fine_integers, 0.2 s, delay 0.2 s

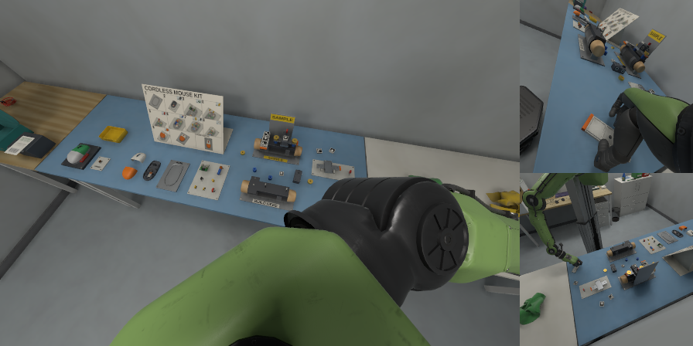R 41 -496 19, 1 4 -100, 99 17 1, 30, tips 16 16 107, 16 78 108, 6 44 74, -10 40 66. Base. Camera 104 -36 803, 40 -26 -88, -54 -84 0
4125,-49574,1879,-20084,-23865,-540,2952,1562,1619,10719,1601,7774,10757,598,4368,7444,-1008,4026,6627,0,0,0

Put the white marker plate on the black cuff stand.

4230,-49645,-275,-21152,-23319,111,2946,1554,1617,10712,1586,7757,10767,599,4377,7444,-1059,4022,6596,2,0,-1
